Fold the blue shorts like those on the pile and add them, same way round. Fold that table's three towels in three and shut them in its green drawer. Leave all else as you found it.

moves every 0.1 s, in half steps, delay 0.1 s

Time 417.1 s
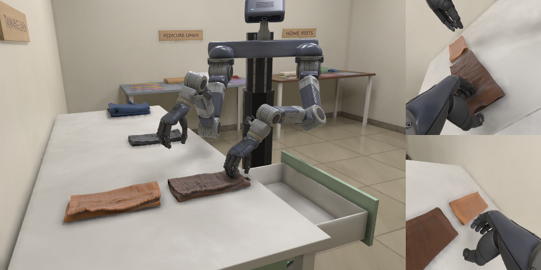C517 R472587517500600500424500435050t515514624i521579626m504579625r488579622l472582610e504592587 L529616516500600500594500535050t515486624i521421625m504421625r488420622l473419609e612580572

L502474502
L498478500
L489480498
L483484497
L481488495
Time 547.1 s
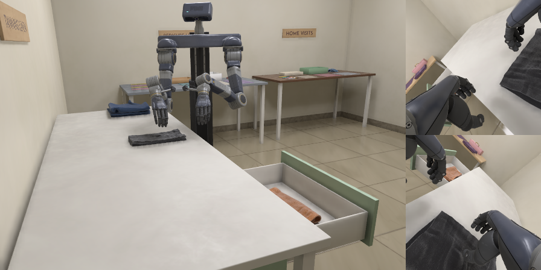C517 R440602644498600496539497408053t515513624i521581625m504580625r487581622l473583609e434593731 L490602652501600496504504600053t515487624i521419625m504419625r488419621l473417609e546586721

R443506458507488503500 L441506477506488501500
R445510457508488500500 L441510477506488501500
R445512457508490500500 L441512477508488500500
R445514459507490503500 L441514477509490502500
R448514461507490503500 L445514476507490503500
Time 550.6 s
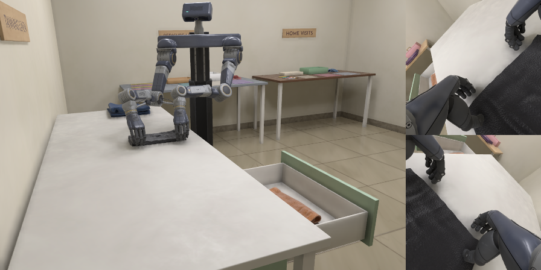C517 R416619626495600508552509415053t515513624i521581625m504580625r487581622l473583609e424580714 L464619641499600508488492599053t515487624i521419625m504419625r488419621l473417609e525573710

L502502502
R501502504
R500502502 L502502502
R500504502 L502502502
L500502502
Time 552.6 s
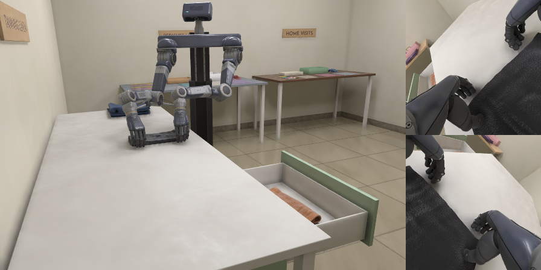C517 R416620626495600508552509415052t515514625i521581625m504580625r487581622l473583609e424580714 L464621641499600508488492599053t515487624i521419625m504419625r488419621l473417609e525573710

Lt500501501
Rt499499500
hold
Rt499499499
hold
Rt500504500i500495500m500495500r500495500l500495500 L501506504t500496500i500505500m500505500r500505500l500505500
R499506506t500505500 L501506506
R498506509m500495500r500495500 L501506508t500496500i500505501m500505500r500505500l500505500
R498506509t500505500i500495500m500495500r500494500l500496500 L501506508t501496500i500504500m500505500r500505500l500505500
R498506509t500504500i500495500m500495500r500494500l500495500 L501506508t501496500i500504500m500505500r500505500l500505500
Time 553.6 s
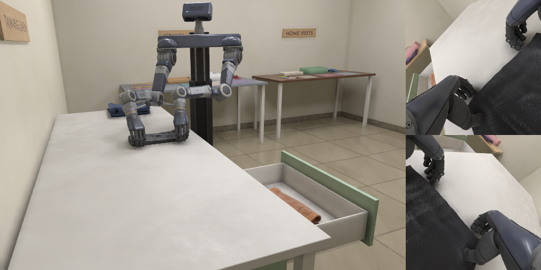C517 R415620627495600508552509415044t515517624i521576625m504575625r487576622l473578609e424581715 L463620642499600508488492599044t514483624i521424625m504424625r488424621l473423609e525574711

R498506509t500504500i500495500m500495500r500494500 L502506510t501496500i500505500m500505500r500505500l500505500
R498506509t500504500i500495500m500495500r500494500l500495500 Lt501496500i500504500m500505500r500504500l500505500
Ri500495500m500495500r500494500l500495500 L501506508t501496500i500504500m500505500r500504500l500505500
R498508509t500503500i500495500m500495500r500494500l500495500 L502508510t501496500i500505500m500505500r500504500l500505500
R498508509t500503500i500495500m500495500r500494500l500495500 L502508510t501496500m500505500r500504500l500505500
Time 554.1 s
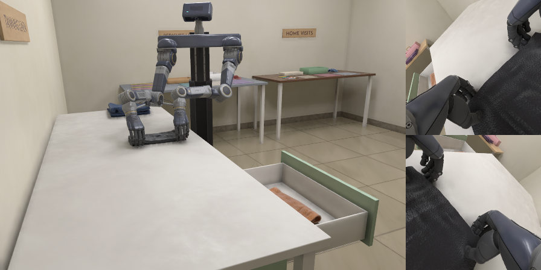C517 R415620628495600508552509415031t515521624i521568626m504567625r487566622l472570609e424581716 L463620644499600508488492599031t514478624i521430625m504432625r488432621l473431609e525575711

R498506509t500503501i500494500m500495500r500494500l500495500 L501506508t501497500i500505500m500505500r500504500l500505500
R498506509t500503501i500494500m500495500r500494500l500495500 L501508508t500497500i500505500m500505500r500504500l500505500
R498508509t500503501i500494500m500495500r500494500l500495500 L501508508t500497501i500505500m500505500r500504500l500505500
R498508509t500504500i500493499m500495500r500494500l500495500 L502506510i500505500m500505500r500504500l500505500
R498508509t500505500i500493499m500495500r500494500l500495500 L502506510t501497501i500506500m500505500r500504500l500505500
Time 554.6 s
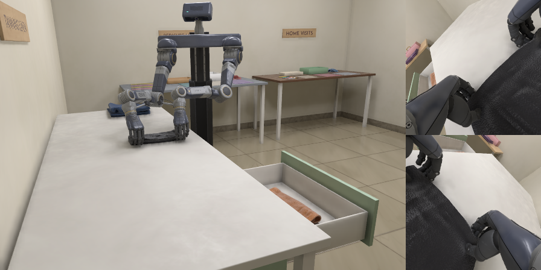C517 R414620629495600508552509415019t515527624i521562626m504560626r487557622l472562609e424582717 L463620645499600508488492599019t514473624i521437626m504439626r488438621l473438609e526575712

R496508509t500505500i500493499m500495500r500494499l500495500 L502508510t500496500i500506500m500506500r500504500l500505500
R496508509t500505500i500493500m500494500r500494499l500494500 L502508510t500495500i500507500m500506500r500504500l500505500
R496508509t500506500i500493499m500494499r500494499l500494500 L502508510t500495500i500507499m500506499r500504500l500505500
R498508509t500501500i500491499m500493499l500494500 L503508507t500495500i500508499m500507499r500505500l500505500
Ri500496499m500493499l501494500 Lt500493500i500509499m500507499r500505500l500505500
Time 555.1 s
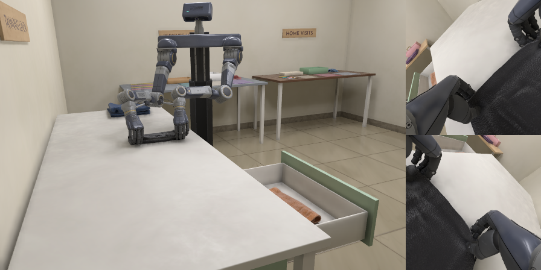C517 R413620630495600508552509415012t515529625i521557627m504555626r487550622l472555609e424582717 L463620646499600508488492599010t515469625i521443626m504445626r488443621l473445609e526576712

Ri500497498m500493499 Lt500495500m500507499r500505500l500505500
Rt501513497i499490497m500496498 Li499506498m501503498r500505500l500503500
R497508505t503531490i498483493m501492495 Lt502478493i498512496m501508496r500505500
Rt505544480i497475489m501489493 L503508506t504463483i497519491m502513493r500504500
Rt506546476i498473486m501487492 Lt507453474i497526487m501516492
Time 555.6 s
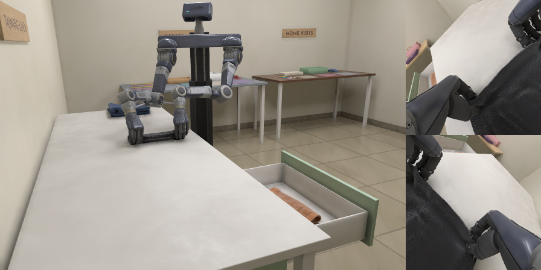C517 R413620631495600508552509415008t515529625i521553626m504552626r487547621l473549609e424583718 L463620646499600508488492599005t515467626i521448626m504447627r487451622l473451609e526576712

R498508502t506543477
Rt506543477m501487493 L505508503
Ri497473487m501486493
Ri497473486
Rm500485492
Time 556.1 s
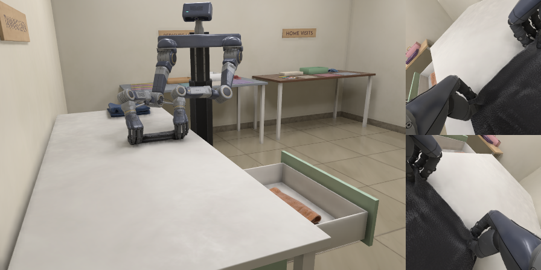C517 R413620631495600508552509415003t515534624i521552626m503552626r487548622l473549609e424583718 L463620647499600508488492599001t516464625i522449626m506448627r487453622l473451609e526576712

Rt506544476i496472485
Rm503485492
Ri496472486
R499502504 L505502505
R499494506500500500500 L505494505
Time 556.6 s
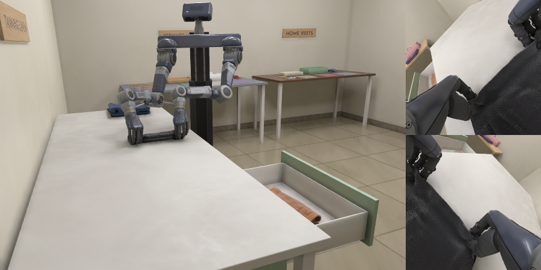C517 R413620631495600508552509415002t516535624i522552626m503551626r487547621l473549609e424583718 L463620647499600508488492599001t516464625i522449626m506448627r487453622l473451609e526576713

R498484509498500498500 L503482507498500498500
R496472509495500497500 L502470510
R496464509494500499500 L502466510496502499500
R498462509496502499500 L501464508
R498462509496502499500 L500466508496502501500
